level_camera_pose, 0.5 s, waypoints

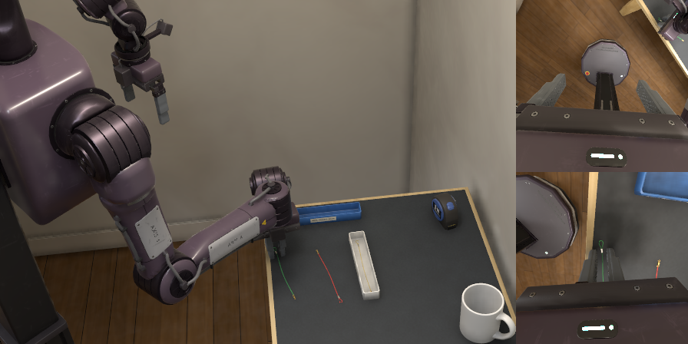R -88 1322 1224, 0 100 0, 97 0 25, 14. L -328 961 1324, 0 100 0, 68 0 -74, 110. Camera 2134, -6 66 75, 100 10 0
R478830556500600500597500525014 L418740581500600500568500426110

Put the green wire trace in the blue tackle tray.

R478831556500600500597500525000
